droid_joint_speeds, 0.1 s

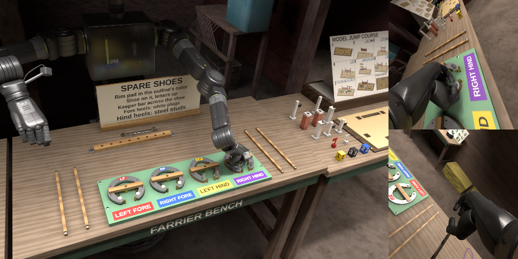R joints 90 66 -72 92 87 -71 6, 524 -357 301, 0 1 -100, 94 35 0, 10, tips 17 29 106, 17 65 108, 7 43 74, -10 40 66, -22 39 59. L joints 68 18 -72 40 39 -104 127, 575 326 33, 0 1 -100, 31 -95 -1, 2, tips 18 -34 106, 19 -57 108, 7 -43 69, -10 -40 61, -21 -40 55. Torso joints 379. Base. Camera 1366 -294 920, -72 37 -59, 41 91 7

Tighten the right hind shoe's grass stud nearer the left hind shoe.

[0.00, 0.00, 0.00, 0.00, 0.00, 0.00, 0.00, 0.90, 0.000, 0.000, 0.000, 0.000, 0.000, 0.000, 0.000, 0.000, 0.000, 0.000, 0.000, 0.000, 0.000, 0.000, 0.000, -0.02, 0.07, -0.03, 0.17, -0.03, 0.04, -0.10, 1.00, -0.005, 0.019, 0.010, -0.005, -0.010, 0.010, 0.000, 0.000, -0.011, 0.000, 0.000, 0.000, -0.001, -0.005, -0.013, 0.000, 0.000, 0.000, 0.00]
